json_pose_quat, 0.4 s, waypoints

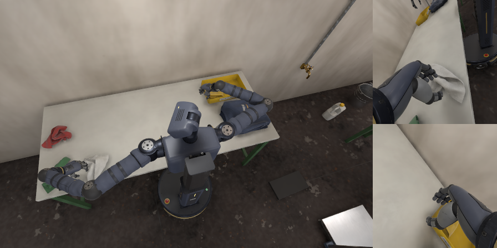R 472 -256 1004, 0 0 -100, 92 39 0, 49, tips 15 15 124, 21 79 125, 4 79 125, -13 79 121, -28 82 109. L 133 673 917, 2 -3 -100, -47 88 -4, 41, tips 15 -19 124, 21 -75 125, 4 -75 125, -13 -75 122, -27 -77 110. Base. Camera -368 184 2170, 47 -18 -87, -28 -96 5
{"right": {"position": [0.472, -0.256, 1.004], "rotation": [0.001, -0.552, -0.834, 0.000], "gripper": 0.049, "thumb": [0.015, 0.015, 0.124], "index": [0.021, 0.079, 0.125], "middle": [0.004, 0.079, 0.125], "ring": [-0.013, 0.079, 0.121], "little": [-0.028, 0.082, 0.109]}, "left": {"position": [0.133, 0.673, 0.917], "rotation": [0.008, -0.244, 0.970, -0.020], "gripper": 0.041, "thumb": [0.015, -0.019, 0.124], "index": [0.021, -0.075, 0.125], "middle": [0.004, -0.075, 0.125], "ring": [-0.013, -0.075, 0.122], "little": [-0.027, -0.077, 0.110]}, "base": [0.000, 0.000, 0.000]}

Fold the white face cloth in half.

{"right": {"position": [0.468, -0.251, 1.004], "rotation": [0.001, -0.535, -0.845, 0.001], "ring": [-0.013, 0.080, 0.121], "little": [-0.027, 0.081, 0.109]}, "left": {"position": [0.105, 0.684, 0.871], "rotation": [0.005, -0.209, 0.978, -0.021], "gripper": 0.040, "thumb": [0.015, -0.018, 0.124], "little": [-0.027, -0.078, 0.110]}}
